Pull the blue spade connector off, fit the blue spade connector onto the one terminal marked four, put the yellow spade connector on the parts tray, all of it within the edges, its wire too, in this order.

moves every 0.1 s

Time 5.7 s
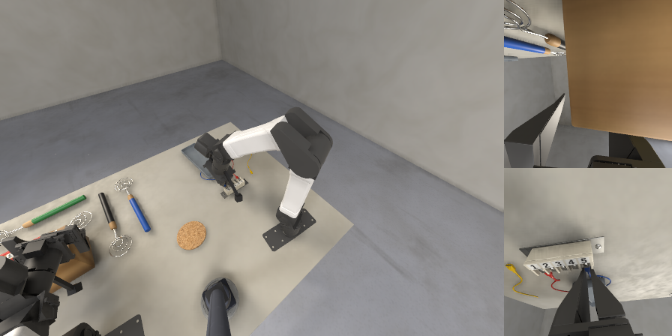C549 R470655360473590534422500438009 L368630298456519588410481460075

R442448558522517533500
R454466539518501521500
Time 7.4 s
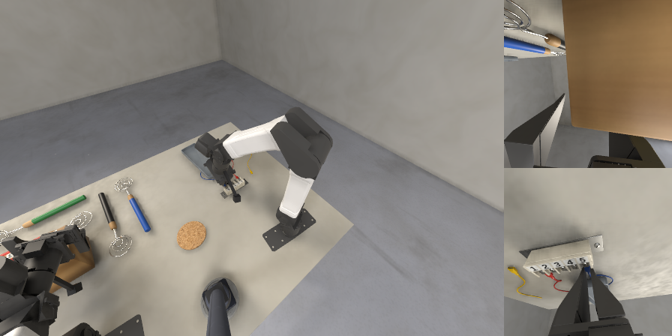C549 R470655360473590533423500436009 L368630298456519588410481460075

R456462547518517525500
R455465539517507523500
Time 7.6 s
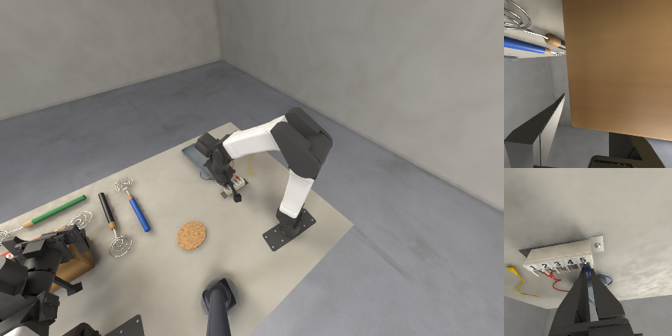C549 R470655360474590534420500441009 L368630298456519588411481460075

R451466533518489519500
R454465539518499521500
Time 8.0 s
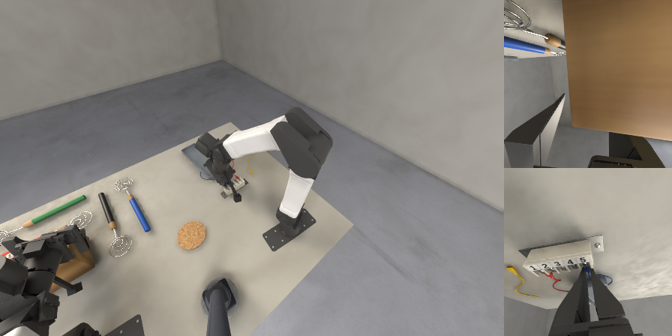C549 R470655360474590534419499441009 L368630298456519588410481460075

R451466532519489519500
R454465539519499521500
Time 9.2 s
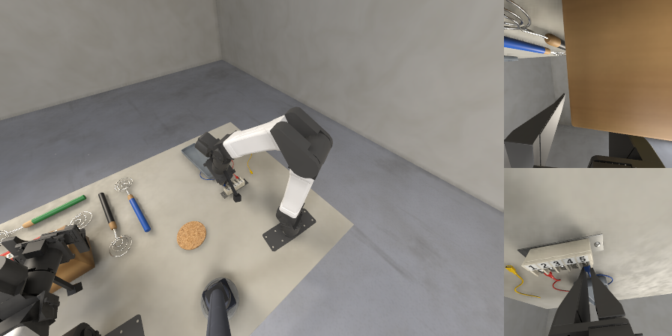C549 R470655361474590535419499441009 L368630298456519588411481460075

R460470535516500518500
R460470533517495517500
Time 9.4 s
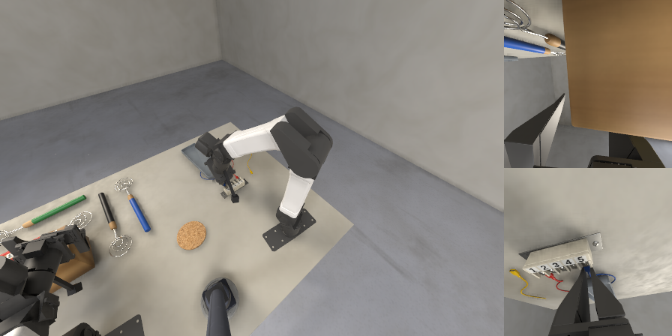C549 R470655361474590535418498442009 L368630298456519588410481460075

R460470533516497517500
hold
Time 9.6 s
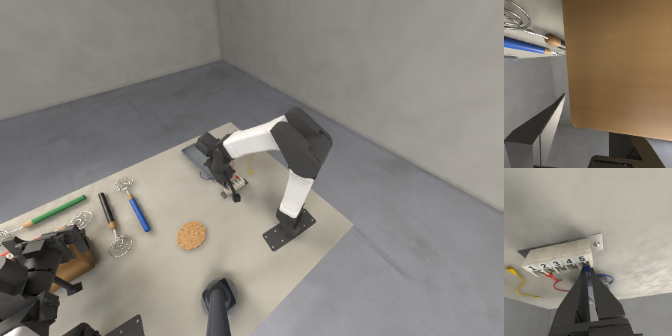C549 R470655361473590534421499439009 L368630298456519588410481460075

hold
R457468533517496518500
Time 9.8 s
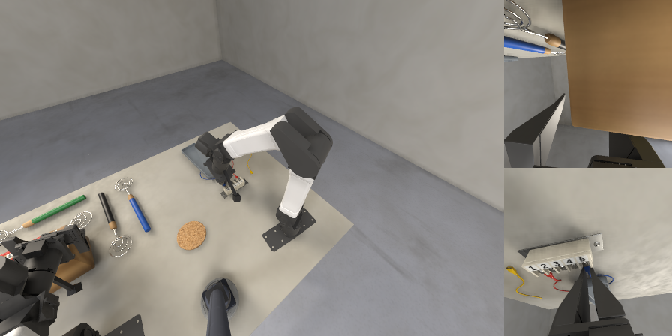C549 R470655361473590534421499439009 L368630298456519588410481460075

R454466533518493519500
R457466540517507521500
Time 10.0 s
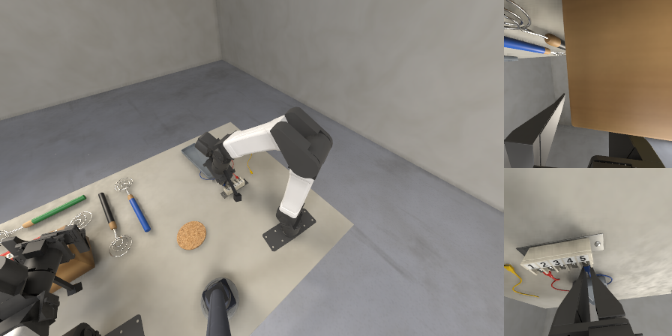C549 R469655361471589534424500435009 L368630298456519588410481460075

R463466543515519523500
R475476522510504513500
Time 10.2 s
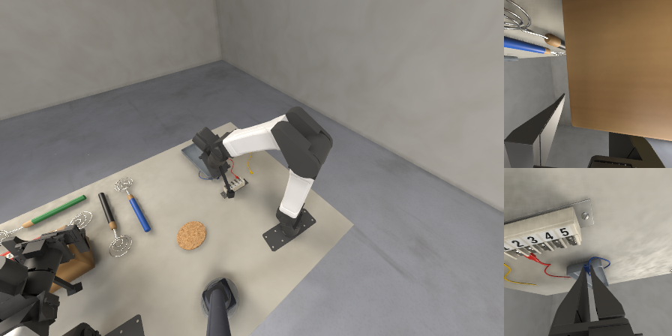C549 R462650368464582545418495443009 L368630298456519588411481460075

R483488501507483502500
R490493498504487500500
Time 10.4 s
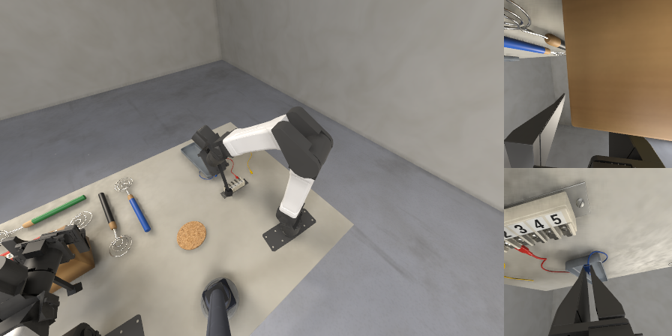C549 R461649368460581544423496437009 L368630298456519588410481460075

R496494503501503503500
R498494506500509504500
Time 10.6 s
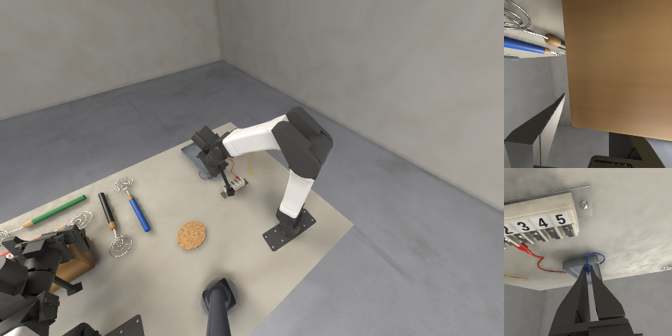C549 R461649368460581544423497436009 L368630298456519588411481460075

hold
hold
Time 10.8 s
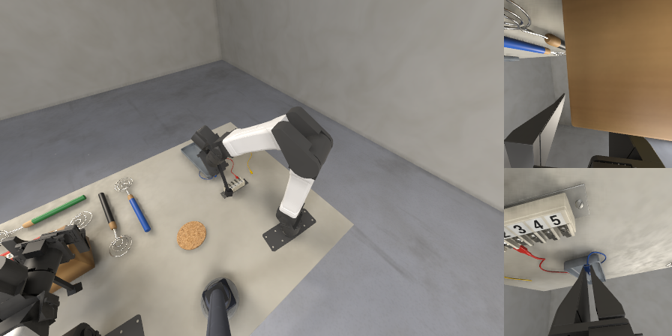C549 R461649368461581545421495439009 L368630298456519588411481460075

R507502503497500496500
R516508502492499491500
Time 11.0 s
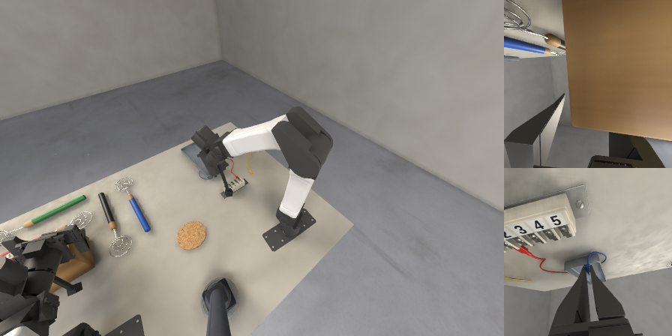C549 R462649368462582544421496439009 L368630298456519588410481460075

R521511501489498489500
R520511499490498490500
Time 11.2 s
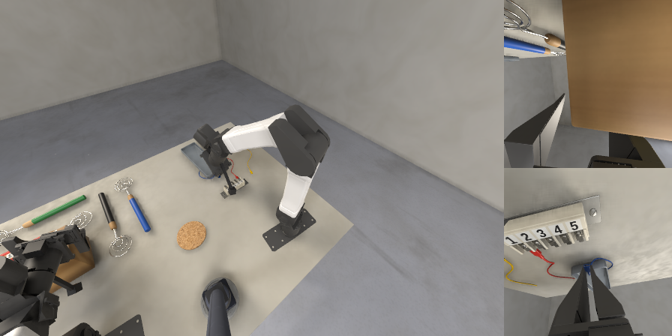C549 R466652368468587538421497439009 L368630298456519588411481460075

R516509494494499493500
R510506490498500497500
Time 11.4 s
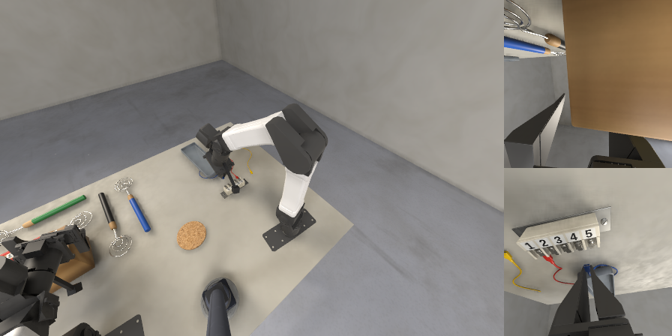C549 R469653367472590533422499438009 L368630298456519588410481460075

R508505491
R508505490500500500500
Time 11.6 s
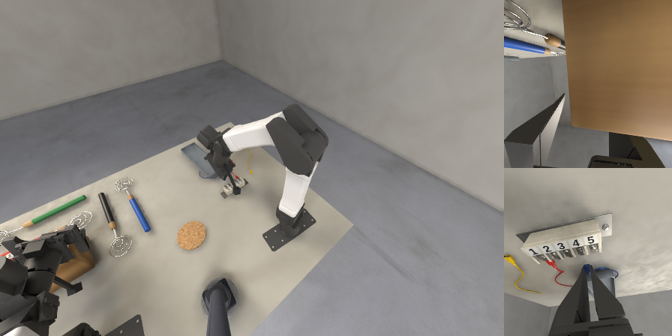C549 R470654366473590533421499438009 L368630298456519588410481460075

R506502492
R503500495
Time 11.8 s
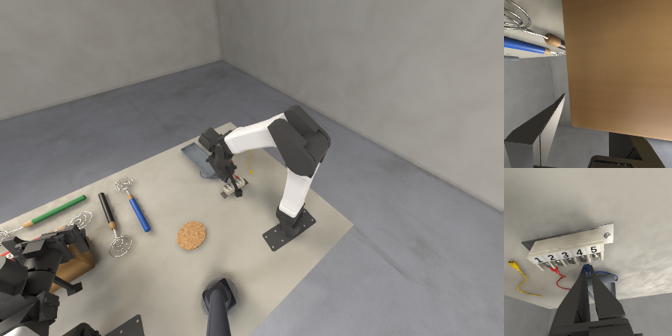C549 R472655364473591533421499438009 L368630298456519588410481460075

R501499497
hold
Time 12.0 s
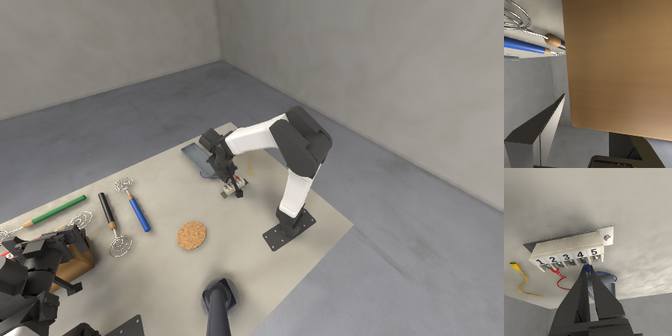C549 R472655364473591533422499438009 L368630298456519588410481460075

hold
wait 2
R502500498499500500500
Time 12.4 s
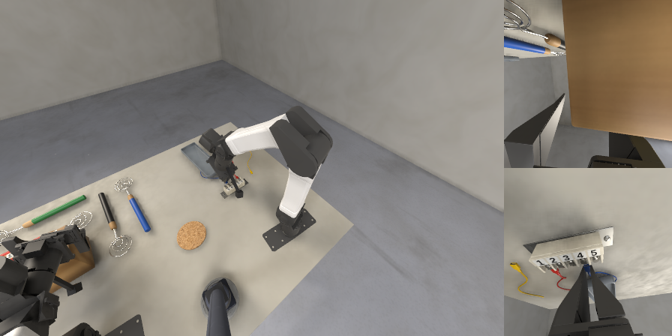C549 R472655364473591532422499438009 L368630298456519588410481460075

R503501496498500499500
R505502494497499498500
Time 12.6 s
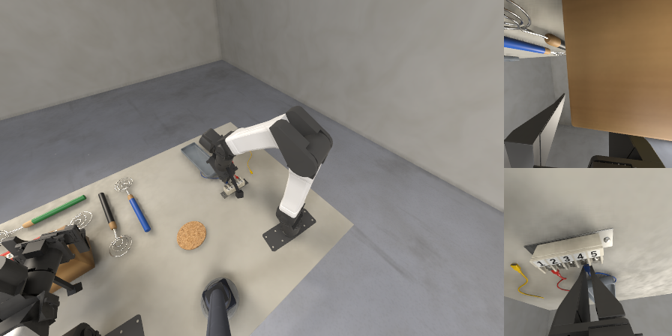C549 R473656363473591531422498438009 L368630298456519588410481460075

R506502494497500497500
R506501491497499497500
R509502490496500497500
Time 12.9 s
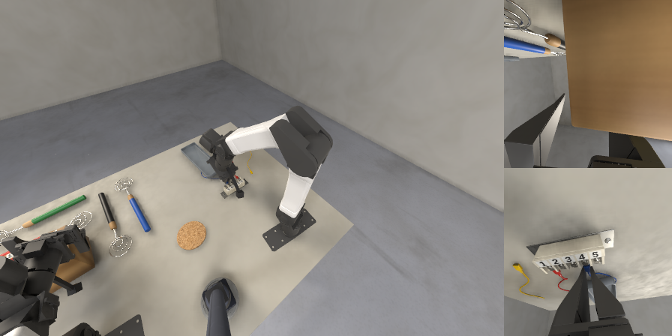C549 R473655363474591531422499438009 L368630298456519588411481460075

R511502488495499496500
R513502487
R513502487495499495500
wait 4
R539510463485499485500
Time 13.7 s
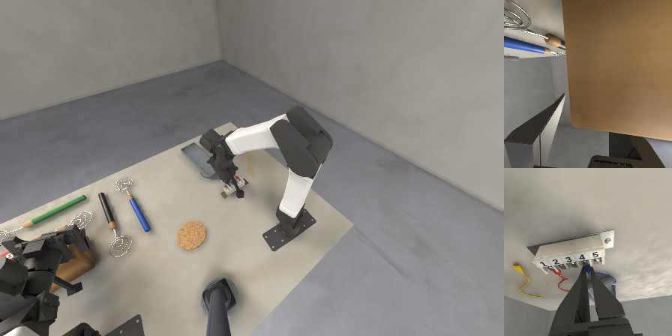C549 R473655363474591531422499438009 L368630298456519588410481460075

R567516438475498474500
R593515415464498462500
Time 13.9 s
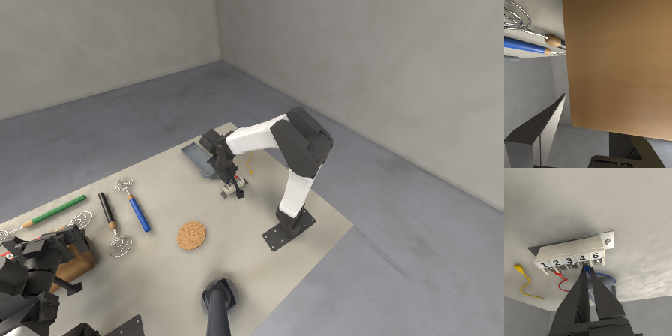C549 R474656362475592530422499438009 L368630298456519588410481460075

R619511392454496451500
R635503374445489445500
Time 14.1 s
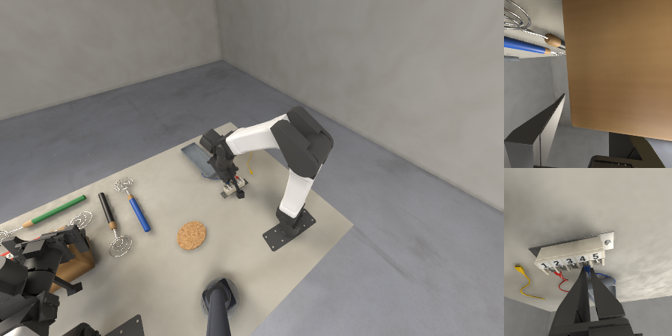C549 R475656361476593528422499437009 L368630298456519588410481460075

R646497363438485440500
R649495367442501437500
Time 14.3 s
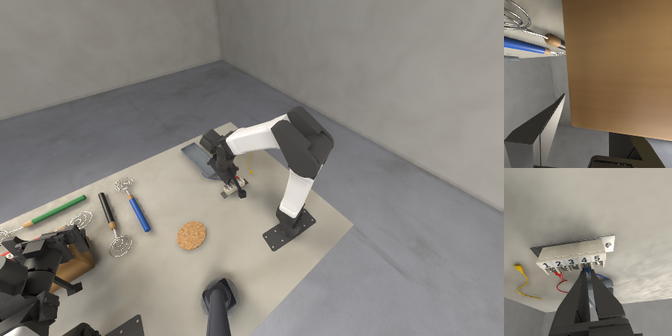C549 R476657359476594526427500432009 L368630298456519588411481460075

R649495373447517435500
R647495370443504437500
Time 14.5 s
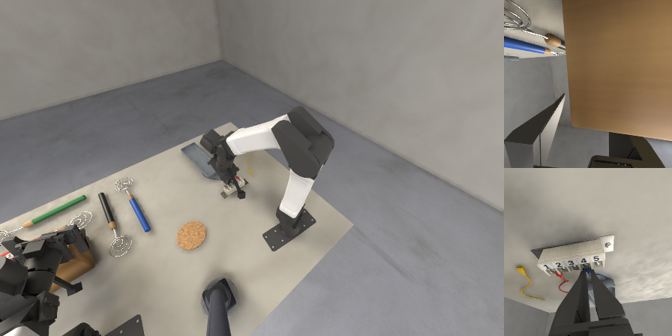C549 R476657359478594527421499439009 L368630298456519588410481460075

R500500500500497500500
hold
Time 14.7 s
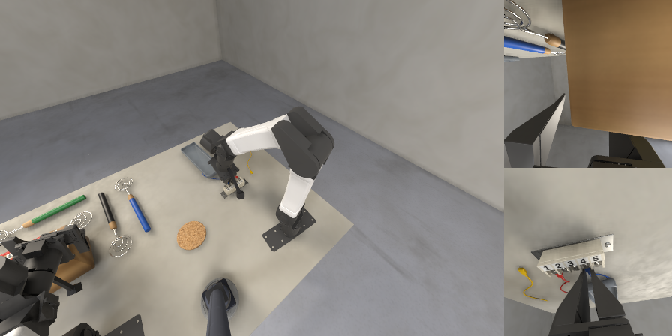C549 R476656360477593528421499439009 L368630298456519588410481460075

hold
hold
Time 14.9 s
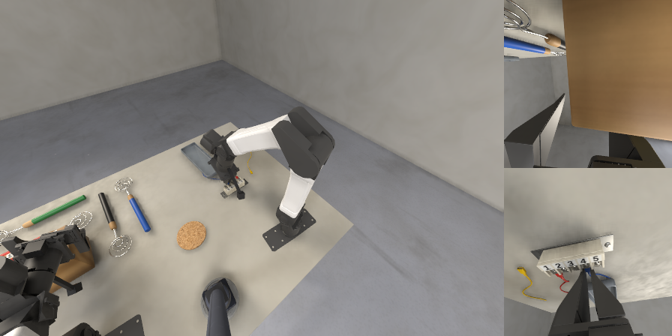C549 R474656361475592530421499439009 L368630298456519588410481460075

L500500500
hold
R504502496498499498500
R501501500500500500500
R500500501500500500500
hold
hold
R489493510505500505500
R480487519509501509500
R479486521509502510500
R480487519508501509500
R489493510505500505500
R498498501501500501500
R500499500500500500500
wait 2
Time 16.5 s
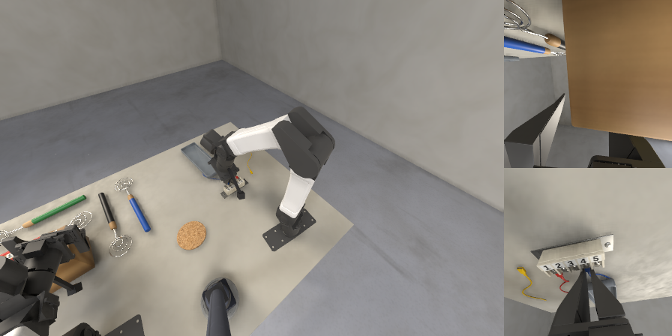C549 R474656361475592530421499439009 L368630298456519588410481460075

R500499500500500500510
R499499500500500500504
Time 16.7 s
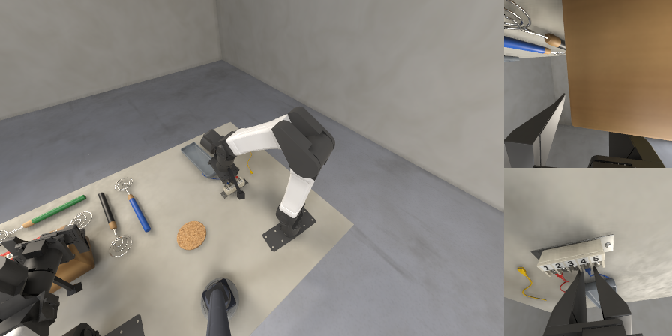C549 R474656361475592530421499439018 L368630298456519588410481460075

hold
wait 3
R499496502
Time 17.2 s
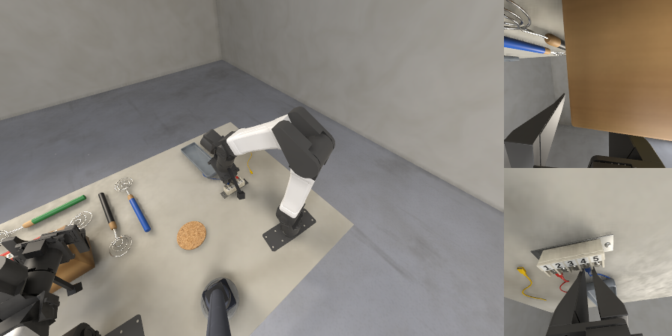C549 R474656361475592530421499439013 L368630298456519588410481460075

R498491505499500500500
R498480508500500501500
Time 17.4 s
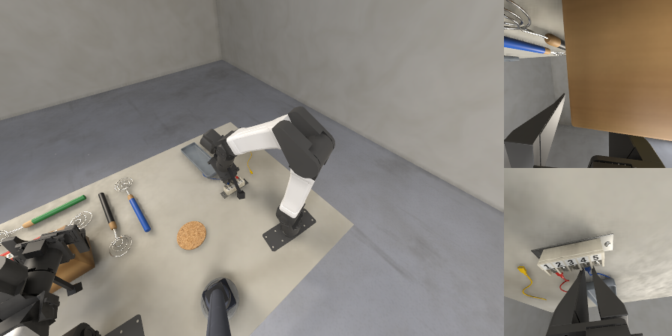C549 R474655362475592530421499439013 L368630298456519588410481460075

R501472511501501502500
R513475514501504501500
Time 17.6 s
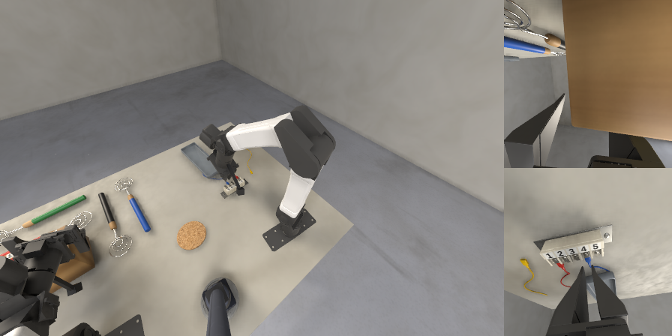C549 R474651364475592530421498439013 L368630298456519588410481460075

R527482517500507501513
R537489524501509502500
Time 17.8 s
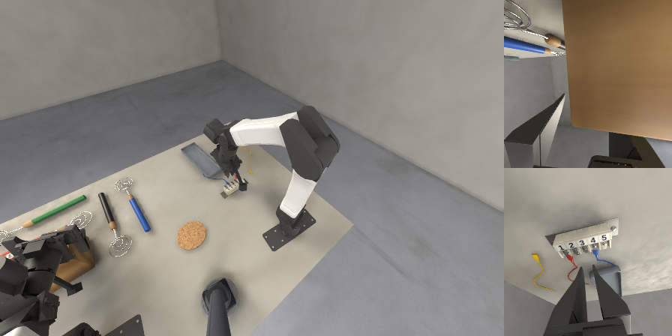C549 R479648367477592531418498443025 L368630298456519588410481460075

R540494529503510504500
R542505527503510503500
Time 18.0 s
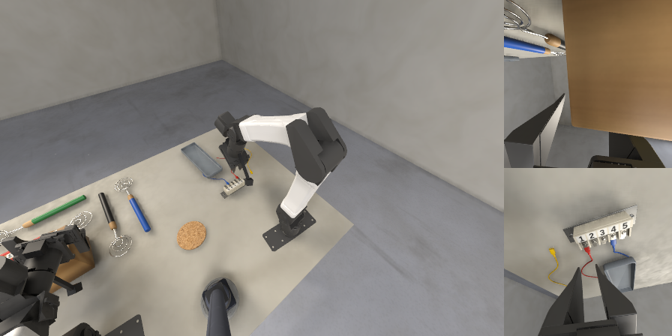C549 R486646373476591535414497448026 L368630298456519588410481460075

R540515523502510502500
R531519516500507501500
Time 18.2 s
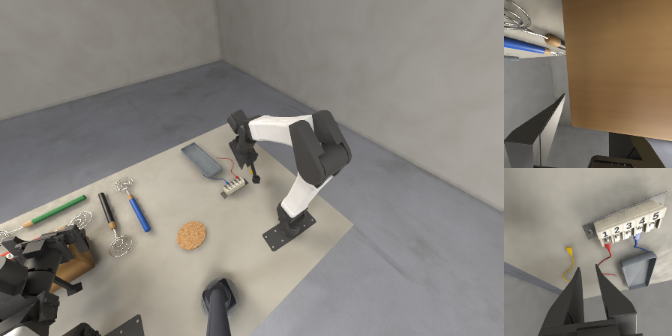C549 R494648378478590537411497454026 L368630298457519588410481460075

R521518510499504501500
R510513505499502500500
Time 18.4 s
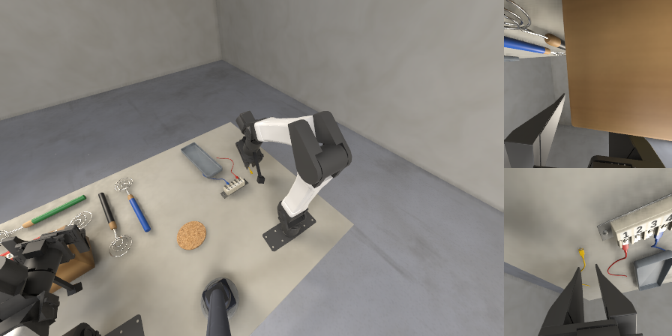C549 R498651380479590538410497458026 L368630298456519588410481460075

hold
R502506499
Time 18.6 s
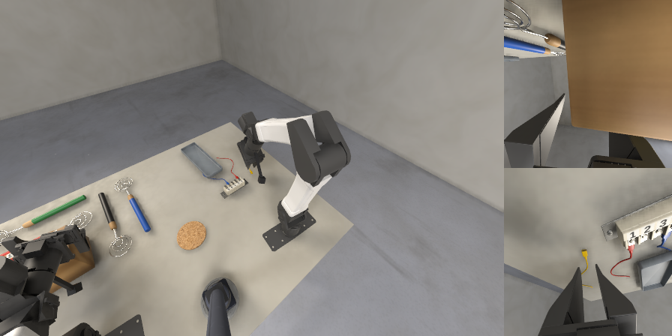C549 R499652381479590538409497458026 L368630298456519588410481460075

hold
R501505498
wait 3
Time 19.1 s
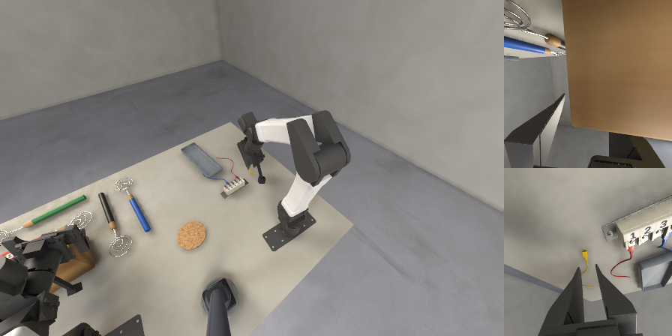C549 R499652381479590538409497459026 L368630298456519588410481460075

R502512499499502501500
R503519498498503501500
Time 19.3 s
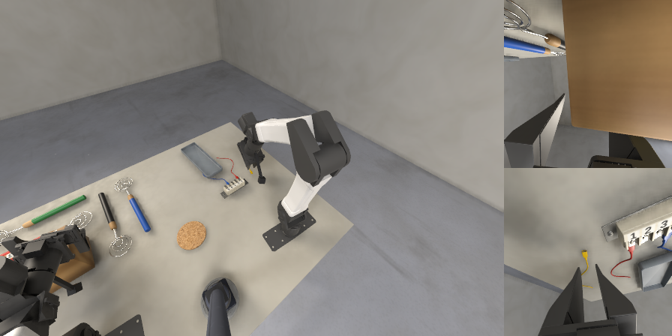C549 R499653381479590539409496459026 L368630298456519588410481460075

R503523498498504501500
R502521499
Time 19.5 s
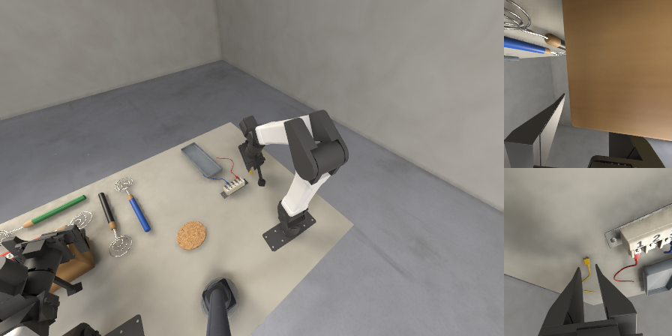C549 R500657380480590538408496461026 L368630298456519588410481460075

R501516499499502501500
R501512499
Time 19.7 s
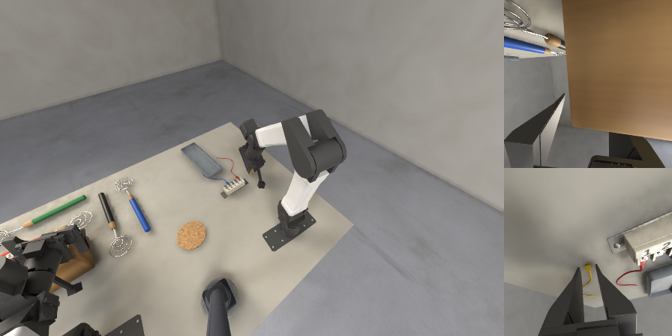C549 R500659380480590538408495462026 L368630298456519588410481460075

hold
R500508499499501501494
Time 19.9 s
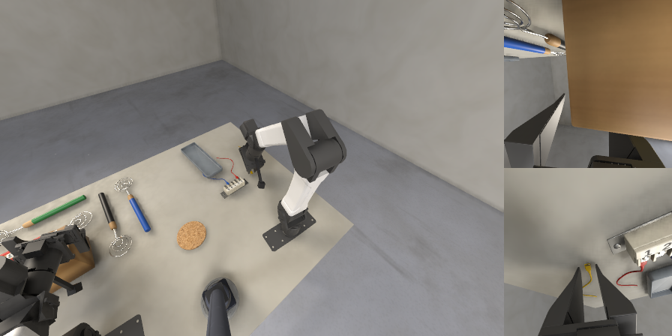C549 R500659380480590538408495462026 L368630298456519588410481460075

hold
R500508498
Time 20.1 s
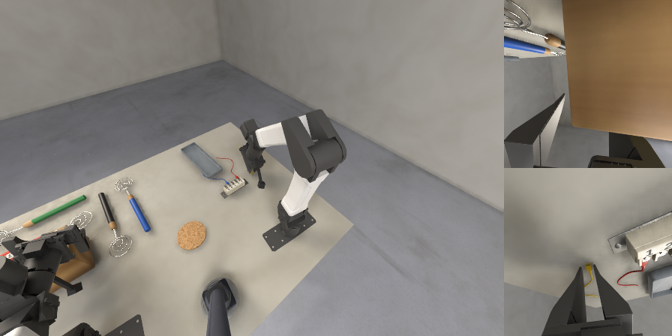C549 R500659381480590538407495462020 L368630298456519588410481460075

hold
R500508498499500501480
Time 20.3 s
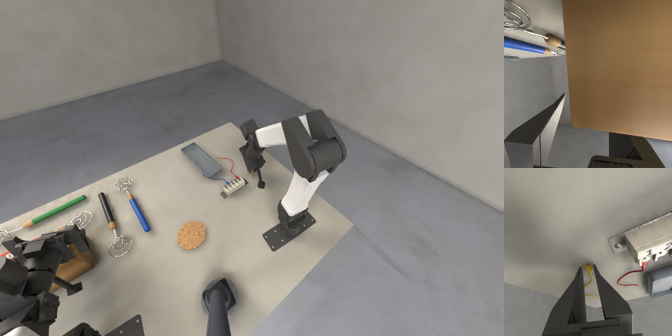C549 R500660381480590539407496463010 L368630298456519588410481460075

hold
R498508497
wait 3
R499494500500500501500
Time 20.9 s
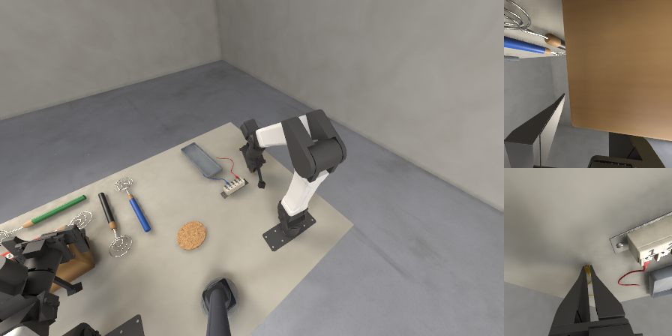C549 R500660381480590539407496462009 L368630298456519588410481460075

R499479503501500501500
R497460508502500501500
